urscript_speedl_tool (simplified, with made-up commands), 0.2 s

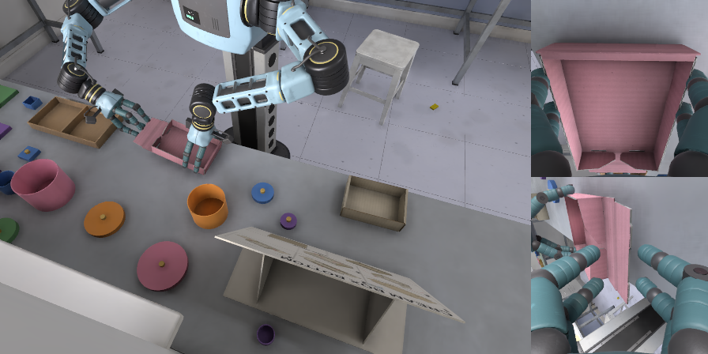R -399 709 683, 74 62 -27, -58 79 21, 34, tips 18 -25 131, 19 25 131, -19 25 131, -19 -25 131. L -205 743 610, -23 97 9, -35 0 -94, 112, tips 18 67 130, 19 -70 129, -19 -70 129, -19 67 130. Base. Camera 781, -1 82 57, 100 1 0

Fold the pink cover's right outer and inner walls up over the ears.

right: speedl(in_tool([-0.001, -0.045, 0.086, 0.00, 0.00, 0.00]), a=5)
right: rq_move(178)
right: set_thumb([0.000, 0.000, 0.000])
right: set_index([0.000, 0.000, 0.000])
right: set_middle([0.000, 0.000, 0.000])
right: set_ring([0.000, 0.000, 0.000])
left: speedl(in_tool([0.000, 0.000, 0.000, 0.00, 0.00, 0.00]), a=5)
left: rq_move(14)
left: set_thumb([0.000, 0.000, 0.000])
left: set_index([0.000, 0.000, 0.000])
left: set_middle([0.000, 0.000, 0.000])
left: set_ring([0.000, 0.000, 0.000])
set_base([0.000, 0.000, 0.00])
